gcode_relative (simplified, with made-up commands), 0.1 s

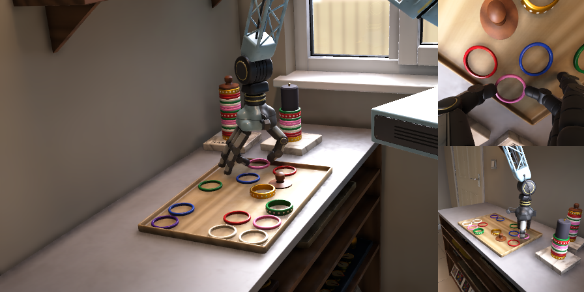R 606 217 36, 0 1 -100, 41 91 1, 53, tips 0 -39 163, 30 100 174, 0 37 166, -30 103 173. Camera -699 1263 671, 78 -54 -33, -59 -80 -8

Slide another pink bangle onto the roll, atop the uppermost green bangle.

G91 G1 X-0.2 Y-0.1 Z1.4 A0.0 B0.0 C0.0 S37.3
M100 (index) 0.0 -1.6 0.9
